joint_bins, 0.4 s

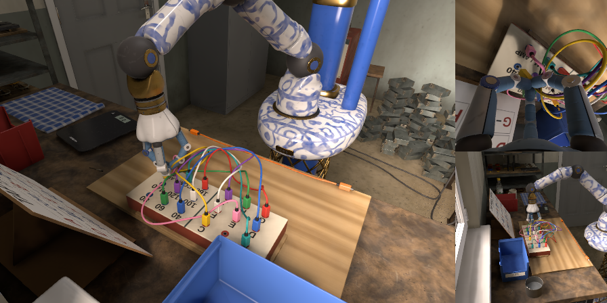R joints 38 46 37 76 -18 68 -97, 585 -109 100, -2 17 -98, -8 98 17, 1, tips 0 -7 130, 9 3 133, -9 3 133. Torso joints 576. Base. Camera 968 264 521, -71 -41 -58, -52 85 3

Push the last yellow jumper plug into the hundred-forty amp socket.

116 127 119 134 115 117 141 0 128 128 128 128 128 128 128 128 128 128 128 128 128
